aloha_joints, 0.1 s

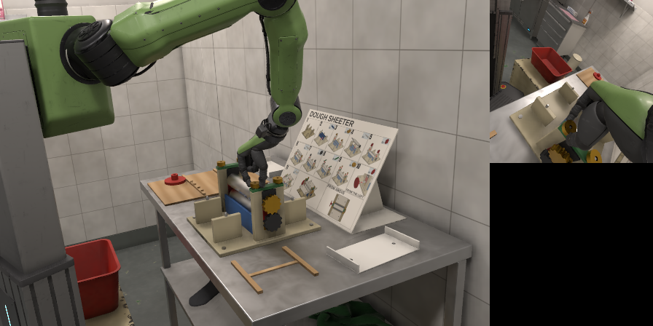R joints -52 127 115 25 52, 367 -262 170, 2 0 -100, 4 100 0, 8, tips 6 28 124, 17 60 125, 7 44 71, -10 41 63. Torso joints 827. Base. Camera -406 -982 533, 69 67 -28, 68 -73 -6
[-0.912, 2.217, 1.999, 0.430, 0.903, 0.09, 0.006, 0.028, 0.124, 0.017, 0.060, 0.125, 0.007, 0.044, 0.071, -0.010, 0.041, 0.063, 0.827, 0.000, 0.000, 0.000]

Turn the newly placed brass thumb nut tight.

[-0.910, 2.217, 1.998, 0.426, 0.908, 0.18, 0.015, 0.022, 0.124, 0.016, 0.066, 0.125, 0.007, 0.044, 0.070, -0.010, 0.041, 0.063, 0.827, 0.000, 0.000, 0.000]
